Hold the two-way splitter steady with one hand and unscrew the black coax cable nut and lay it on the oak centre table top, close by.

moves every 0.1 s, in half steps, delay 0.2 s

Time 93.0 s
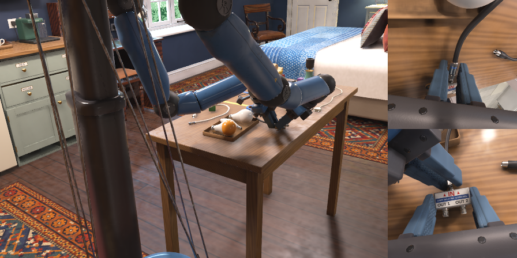C523 R582640579449577539561500579054e556581501 L576642584544586524554453570018e474605550

L500502500469500523500
L499500499468500525500
L496498499468500525500
L496498499469500523500
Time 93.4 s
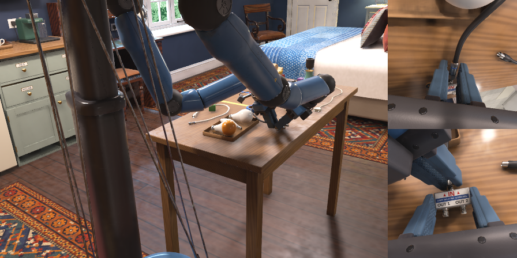C523 R582640579449577539561500579054e556581501 L576642584536592513557467575017e480603553

L497498497469500523500
L497498500469500523500
L497498500469500523500
L496498499471500522500
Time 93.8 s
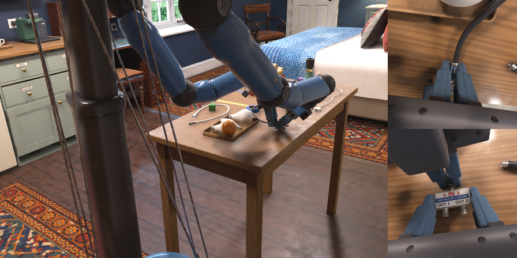C523 R582640579449576539561500579054e556581500 L576642584518598489561498579012e492597561

L496498499471500522500
L497498500469500523500
L497498500469500523500
L497498500476500519500
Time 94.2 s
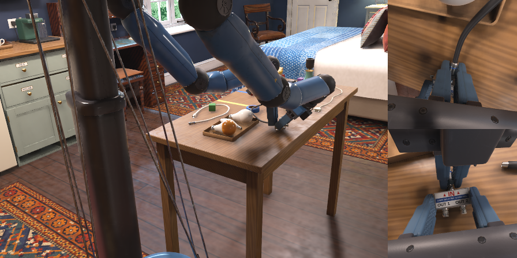C523 R582640579449576539561500579054e556581501 L575642584501594466558527577012e503588569

hold
L499498501499500501500
hold
hold
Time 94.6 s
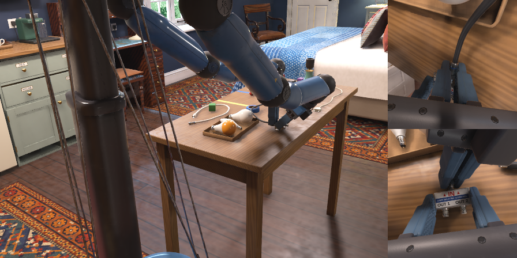C523 R582640579448576539561500579054e556581501 L575642583489586451554547570011e512577576

L499500501501500501514
L499500501501500501506
hold
hold
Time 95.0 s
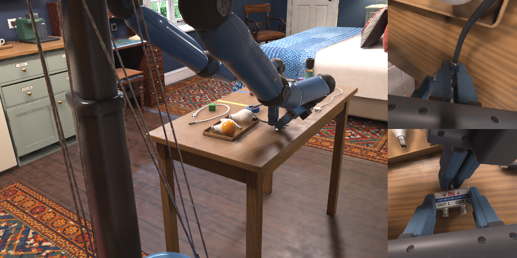C523 R582639579448576539561500580054e556581501 L575641583489586451553547570011e512577576

hold
hold
L500502500506500494500
L503502500518500484500
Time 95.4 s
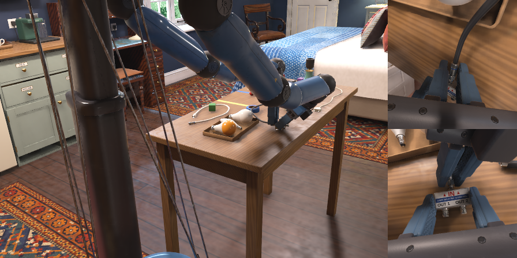C523 R582640579449577539561500579054e556581501 L575641584488586451553547570017e512577576

L503502500528500480500
L501500499531500477500
L500498500531500477500
L500500500531500477500
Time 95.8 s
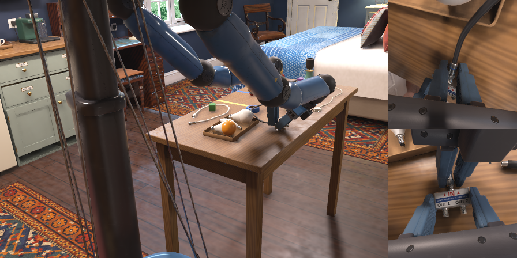C523 R582640579449577539561500579054e556581501 L575642584497592462557533575017e505585571

L503500500531502477500
L503500500531500477500
L503500500531500477500
L500500500531500477500
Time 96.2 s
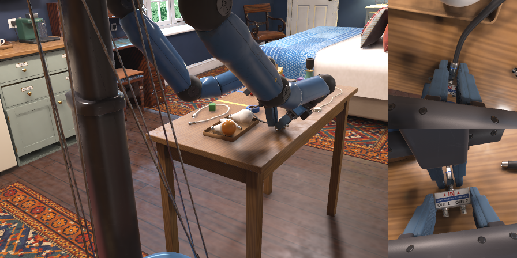C523 R582640579449577539561500579054e556581501 L576642584515598485561503579017e494595562

L501500501531500477500
L501500501531500477500
L501500501531500477490
L500500500531500477500
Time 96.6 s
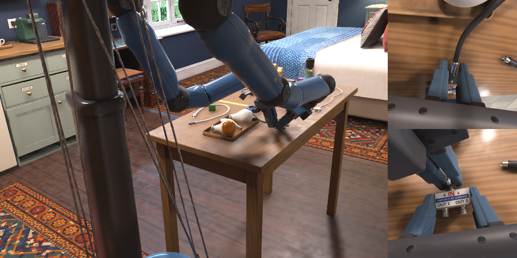C523 R582640579449577539561500579054e556581501 L576642584532594508559474577017e483602555

L500498500520500485500
L500500500494500506500
L499502499473500519500
L499502499469500523500
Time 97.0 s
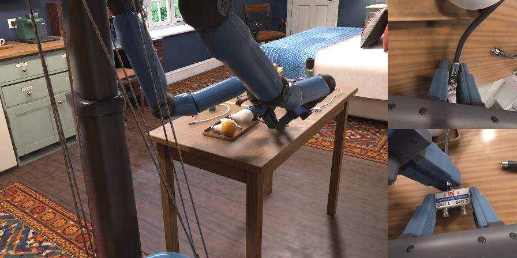C523 R582640579449577539561500579054e556581501 L576641584546585526553450569017e473605550

L497502500469500523500
L497500500469500523496
L496498499469500523500
L496498499469500523500
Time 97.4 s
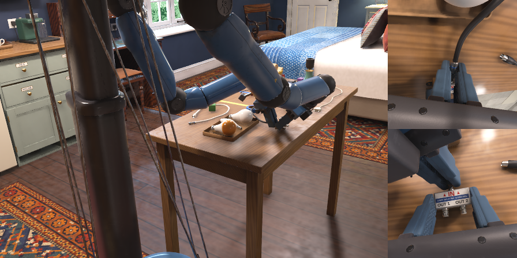C523 R582640579449577539561500579054e556581500 L576642584532595507559475577012e483602555

L497500500469500523500
L499500499469500523500
L496500499471500525500
L496498499471500525500
